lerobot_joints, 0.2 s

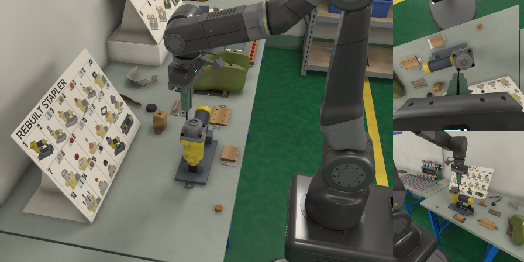R joints 2 18 91 0 71 -171, 469 -82 1022, 0 0 -100, 21 98 0, 3. Torso joints 403. Base. Camera 261 821 1673, 15 -77 -62, -98 -20 1
{"j1.pos": 2.4, "j2.pos": 18.0, "j3.pos": 90.7, "j4.pos": 0.2, "j5.pos": 71.1, "j6.pos": -170.6, "grip.pos": 3, "t1.pos": 403.2, "forward.pos": 0.0, "left.pos": 0.0, "turn_left.pos": 0.0}

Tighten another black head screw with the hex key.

{"j1.pos": 2.4, "j2.pos": 18.4, "j3.pos": 90.8, "j4.pos": 0.1, "j5.pos": 70.7, "j6.pos": -170.5, "grip.pos": 0, "t1.pos": 403.2, "forward.pos": 0.0, "left.pos": 0.0, "turn_left.pos": 0.0}
